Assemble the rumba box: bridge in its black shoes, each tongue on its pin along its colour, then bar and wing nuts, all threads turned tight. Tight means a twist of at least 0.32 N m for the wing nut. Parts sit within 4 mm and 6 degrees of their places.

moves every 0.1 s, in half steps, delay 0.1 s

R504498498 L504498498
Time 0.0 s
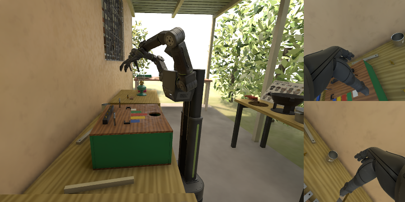C515 R435519619500600500404500472081t513490603i518589604m503590605r489590602l476588586e518495666 L462516534500600500596500529081t513510603i518411604m503410605r489410602l476412586e531465480

R504492498 L504494498
R503480499e498482499 L504480498e499482502
R503464499e500466500 L503466499e499466502
R503458499e499458502 L503458499e497456501
R504466498e499466502 L503466499e497464501
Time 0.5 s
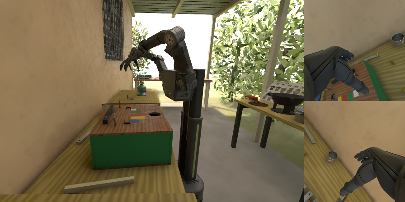C515 R435517619500600500404500472081t513490603i518589604m503590605r489590602l476588586e518492666 L462513534500600500596500529081t513510603i518411604m503410605r489410602l476412586e531463480

R504480498
hold
hold
L504498498
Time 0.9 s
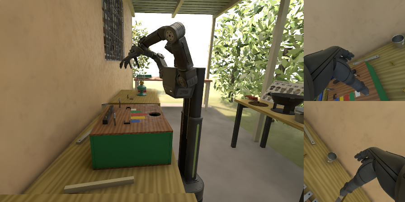C515 R435513619500600500404500472081t513490603i518589604m503590605r489590602l476588586e518488666 L462509534500600500596500529081t513510603i518411604m503410605r489410602l476412586e531458480

hold
hold
B500502499
B498508494
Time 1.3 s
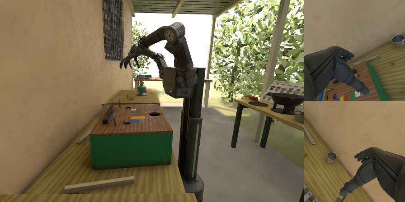C515 R435512619500600500404500472081t513490603i518589604m503590605r489590602l476588586e518488666 L462509534500600500596500529081t513510603i518411604m503410605r489410602l476412586e531458480

B496519487
B495530481
B494539475
B492548469
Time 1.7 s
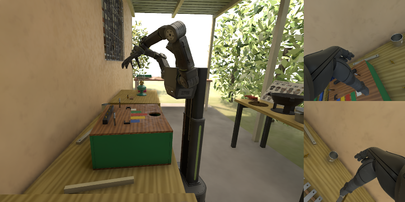C515 R442513617500600500403500476081t513490603i518589604m503590605r489590602l476588586e525488661 L465509530500600500597500524081t513510603i518411604m503410605r489410602l476412586e532458474

B491555463
B491561460
B490564457
B490567456
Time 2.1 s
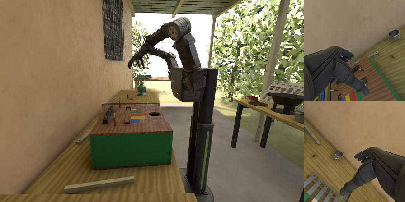C515 R462512605500600500401500488081t513490603i518589604m503590605r489590602l476588586e552488638 L474509517500600500599500512081t513510603i518411604m503410605r489410602l476412586e533458451

B490568455
B490567456
B490563458
B491559462
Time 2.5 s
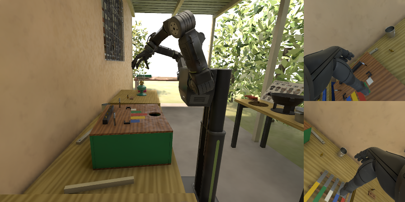C515 R482512591500600500400500501081t513490603i518589604m503590605r489590602l476588586e574488612 L481509501500600500600500499081t513510603i518411604m503410605r489410602l476412586e531458430

B492553465
B493545470
B494536476
B495527482
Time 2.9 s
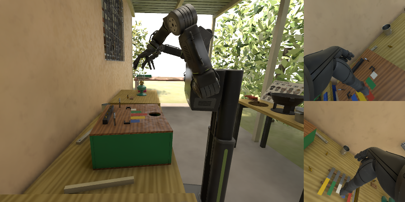C515 R493512579500600500401500511081t513490603i518589604m503590605r489590602l476588586e587488592 L485509490500600500599500490081t513510603i518411604m503410605r489410602l476412586e528458415

B497517489
hold
hold
hold
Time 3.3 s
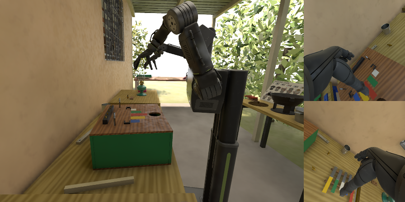C515 R496512577500600500401500513081t513490603i518589604m503590605r489590602l476588586e590488588 L486509488500600500599500488081t513510603i518411604m503410605r489410602l476412586e527458412

hold
hold
hold
hold
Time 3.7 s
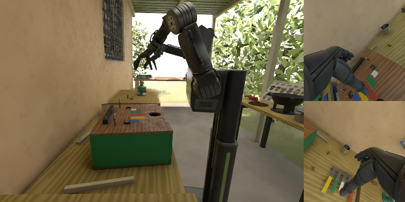C515 R496512578500600500401500512081t513490603i518589604m503590605r489590602l476588586e590488588 L486509489500600500599500488081t513510603i518411604m503410605r489410602l476412586e527458411

hold
hold
hold
R504498500499500502500
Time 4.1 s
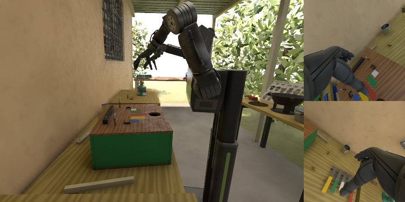C515 R496512578500600500401500512081t513490603i518589604m503590605r489590602l476588586e590488588 L485509489500600500599500488081t513510603i518411604m503410605r489410602l476412586e527458412

R505502508494500503500
R507508523488500505500e507532516
R505520538480498507500e509552524
R503532550473496510500e508570530
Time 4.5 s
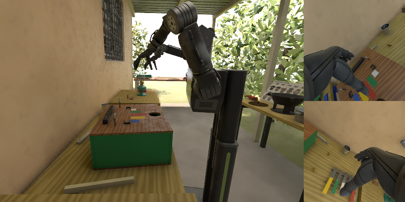C515 R496513580499600496401499513081t513490603i518589604m503590605r489590602l476588586e591491589 L486509489500600500599500488081t513510603i518411604m503410605r489410602l476412586e527458412

R496546551467492513500
R482558545461486514500
R465572528459478515500e465620540
R441580505460470516500e439624536
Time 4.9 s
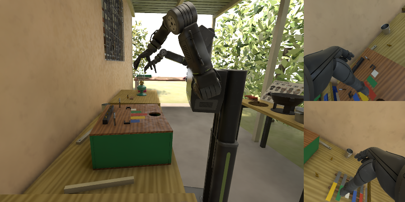C515 R494522589492596473400493507081t513490603i518589604m503590605r489590602l476588586e590509596 L486509489500600500599500488081t513510603i518411604m503410605r489410602l476412586e527458412

R417584472464460518500
R392578436468452518500e381606516 Le500500500
R374564398477444519500e356584503
R363542363488438521500e336550487
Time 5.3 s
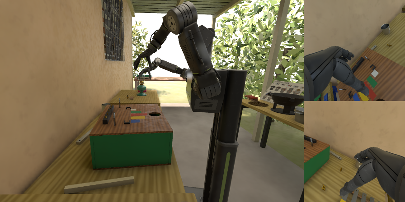C515 R478535581492587452403482484081t513490603i518589604m503590605r489590602l476588586e573527600 L485509489500600500599500488081t513510603i518411604m503410605r489410602l476412586e527458411

R364522336502432520500e327512470
R380506327512430519500e329476455 Le500500504
R403496331521432515500e344446442 Le500500504
R424486346530436513500e361420432
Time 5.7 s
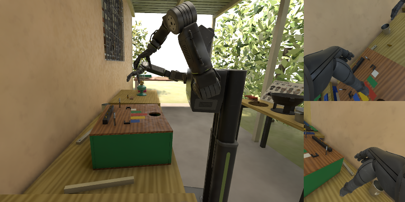C515 R457539555503588453419475448081t513490603i518589604m503590605r489590602l476588586e545527593 L485509489500600500599500488081t513510603i518411604m503410605r489410602l476412586e528458411

R443476369537442512500e388404427
R455468395541450513500e409396423
R466460420543460514500e429394423
R472454442542468516500e450398427
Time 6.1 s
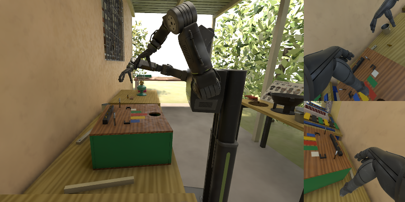C515 R449535537508596475440484422081t513490603i518589604m503590605r489590602l476588586e529511582 L485509489500600500599500488081t513510603i518411604m503410605r489410602l476412586e528458412

R478452462539474516500e465406433
R484454476534480513500e479420441
R489460487528488512500e486436452
R492470493520492509500e493458465
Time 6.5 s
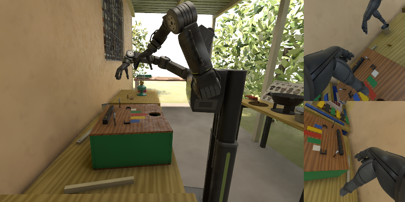C515 R445528532502600495452497413081t513490603i518589604m503590605r489590602l476588586e524497572 L486509489500600500599500488081t513510603i518411604m503410605r489410602l476412586e528458412

R498482496
hold
hold
hold
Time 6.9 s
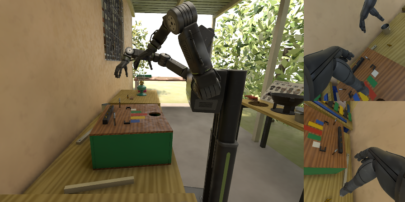C515 R444526532500600500453500412081t513490603i518589604m503590605r489590602l476588586e524494570 L485509489500600500599500488081t513510603i518411604m503410605r489410602l476412586e528458412

hold
hold
R505496496
R506496494
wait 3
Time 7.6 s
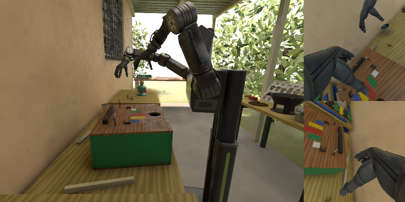C515 R445526532500600500453500412081t513490603i518589604m503590605r489590602l476588586e524494570 L485509489500600500599500488081t513510603i518411604m503410605r489410602l476412586e528458412

hold
Lr500501500
Li501500500m501500500r500517501l501507503
Li502500500r501544490l503531505
Lm502500500r502553464l506551488
Lr502536457l505545464
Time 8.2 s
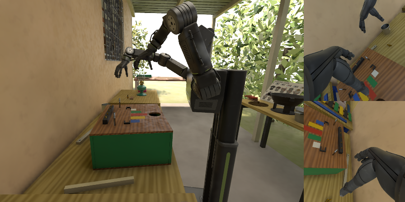C515 R445526532500600500453500412081t513490603i518589604m503590605r489590602l476588586e525494570 L485509489500600500599500488081t513510603i519411604m504410605r490443598l478433591e528458412

Ll505522461
hold
hold
R504508498 L499498486500502500500t500498501i500505501m500503500r500499496l500500498
